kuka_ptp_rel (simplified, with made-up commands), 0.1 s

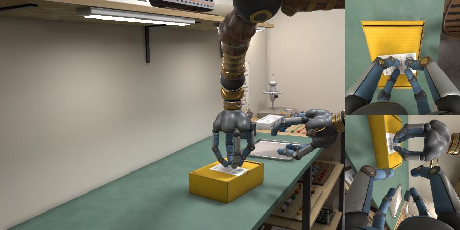R joints 54 -13 -113 108 -59 -63 91, 524 250 173, 90 17 -39, 40 -65 65, 69, tips 0 -44 179, 44 0 179, 0 44 179, -44 0 179. L joints 57 91 -119 102 85 -61 100, 636 374 100, 0 0 -100, -58 -82 0, 24, tips 0 21 179, 22 0 180, 0 -22 179, -21 0 179. Torso joints 478. Base. Camera -189 1282 472, 77 -61 -17, -63 -78 -3

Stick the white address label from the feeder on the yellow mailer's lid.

R: PTP_REL {A1 -0.12, A2 0.13, A3 -0.01, A4 0.12, A5 0.01, A6 -0.14, A7 0.05}
R: GRIP(69.6)
L: PTP_REL {A1 0.00, A2 -0.18, A3 -0.10, A4 -0.09, A5 -0.19, A6 0.09, A7 0.01}
L: GRIP(23.1)
